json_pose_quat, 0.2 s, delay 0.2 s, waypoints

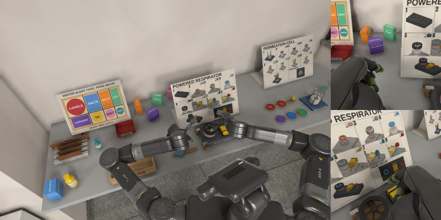R 542 3 177, 27 54 -80, 89 -46 -1, 67, tips 15 -9 124, 15 102 125, 6 44 75, -10 40 66, -21 39 60. L 459 180 185, 38 -36 -85, -69 -72 0, 72, tips 15 12 123, 15 -106 124, 6 -44 74, -10 -40 66, -22 -39 60. Base. Camera -163 139 1053, 66 13 -74, 10 -99 -8
{"right": {"position": [0.542, 0.003, 0.177], "rotation": [0.168, -0.810, -0.494, -0.268], "gripper": 0.067, "thumb": [0.015, -0.009, 0.124], "index": [0.015, 0.102, 0.125], "middle": [0.006, 0.044, 0.075], "ring": [-0.010, 0.040, 0.066], "little": [-0.021, 0.039, 0.060]}, "left": {"position": [0.459, 0.180, 0.185], "rotation": [0.101, 0.893, -0.359, 0.252], "gripper": 0.072, "thumb": [0.015, 0.012, 0.123], "index": [0.015, -0.106, 0.124], "middle": [0.006, -0.044, 0.074], "ring": [-0.010, -0.040, 0.066], "little": [-0.022, -0.039, 0.060]}, "base": [0.000, 0.000, 0.000]}

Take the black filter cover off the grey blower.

{"right": {"position": [0.543, 0.003, 0.153], "rotation": [0.154, -0.815, -0.500, -0.251], "thumb": [0.015, -0.009, 0.123], "index": [0.015, 0.103, 0.124], "middle": [0.006, 0.044, 0.074], "little": [-0.021, 0.038, 0.060]}, "left": {"rotation": [0.104, 0.893, -0.358, 0.251], "index": [0.016, -0.106, 0.124], "little": [-0.021, -0.039, 0.060]}}
